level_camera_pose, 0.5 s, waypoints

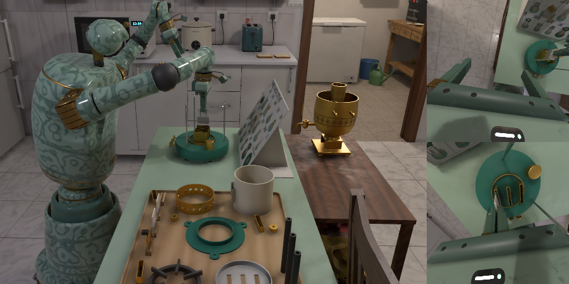R -37 526 1513, -1 100 0, -14 0 -99, 2. L -147 359 1788, 42 91 -1, -3 0 -100, 110. Base. Camera 705, 0 41 91, 100 -1 0
R491632628499600500486500401002 L463590697542591499497500400110 B500500500

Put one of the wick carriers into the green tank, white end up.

R491635628499600500486500401000
